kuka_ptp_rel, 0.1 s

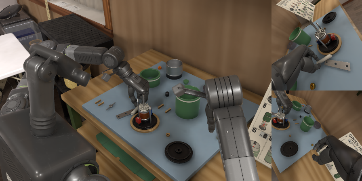R joints 112 68 -56 112 -81 93 -160, 449 -279 184, 0 1 -100, 88 47 0, 14, tips 15 32 124, 24 61 126, 6 61 125, -10 40 66, -21 39 59. L joints 115 47 -91 111 102 -57 -2, 484 83 35, 0 1 -100, -41 91 1, 1, tips 15 -34 125, 16 -57 126, 7 -44 65, -10 -41 59, -21 -40 53. Torso joints 149. Base. Camera -84 -587 745, 52 62 -59, 74 -67 -6

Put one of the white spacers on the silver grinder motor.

R: GRIP(14.3)
L: PTP_REL {A1 0.27, A2 -0.10, A3 0.29, A4 -0.23, A5 0.37, A6 -0.41, A7 -0.05}
L: GRIP(0.0)
